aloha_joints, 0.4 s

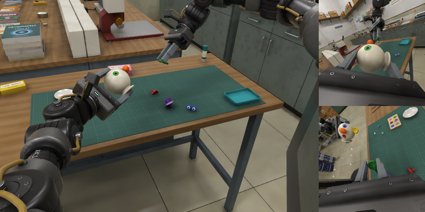R joints 94 74 -97 69 -64 51 -125, 527 -527 206, 32 72 -61, 72 -61 -34, 25. L joints 73 -11 -100 48 10 33 -135, 574 -300 209, -6 -100 -2, -82 6 -56, 80. Torso joints 725. Camera 227 229 552, 31 -77 -56, -92 -39 2
[1.267, -0.197, -1.752, 0.835, 0.166, 0.579, -2.356, 0.73, 1.648, 1.298, -1.701, 1.200, -1.119, 0.883, -2.179, 0.23, 0.725]

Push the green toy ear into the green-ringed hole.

[1.250, -0.197, -1.731, 0.832, 0.197, 0.589, -2.367, 0.64, 1.507, 1.258, -1.513, 1.349, -0.922, 1.049, -2.043, 0.00, 0.725]
